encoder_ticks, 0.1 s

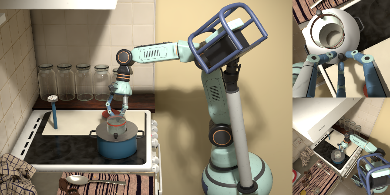R joints 9 -4 93 28 75 42, 445 45 1023, 14 40 -90, 55 -79 -27, 28, tips 0 -22 146, 18 11 146, -20 11 147. Torso joints 77. Base. Camera 330 1654 1898, -1 -90 -44, -100 0 0
2152,1997,3107,2366,2906,2531,28,0,-22,146,18,11,146,-20,11,147,77,0,0,2048

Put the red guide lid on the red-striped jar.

2185,1970,3110,2346,2876,2519,42,0,-29,146,25,15,146,-26,14,147,77,0,0,2048
